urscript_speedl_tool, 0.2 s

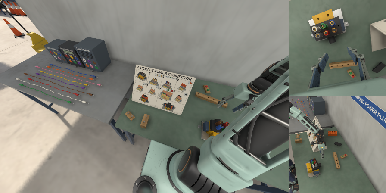R 510 521 296, 2 100 3, -93 0 37, 78. Base. Camera 699, 0 81 59, 100 0 0

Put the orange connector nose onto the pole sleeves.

speedl(in_tool([-0.189, 0.140, 0.010, -0.01, -0.12, 0.08]), a=5)
rq_move(111)
set_base([0.000, 0.000, 0.00])
